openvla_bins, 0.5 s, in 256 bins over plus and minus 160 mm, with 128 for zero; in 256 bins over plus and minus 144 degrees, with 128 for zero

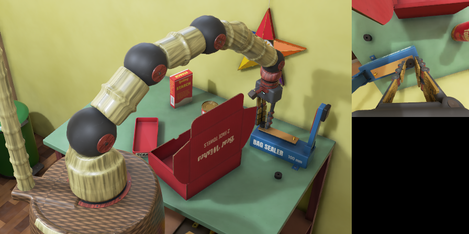R 335 17 2016, 0 77 64, -62 -50 60, 26. Base. Camera 1425, -1 -77 -64

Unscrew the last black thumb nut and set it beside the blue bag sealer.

127 130 127 128 139 138 69 128 128 128
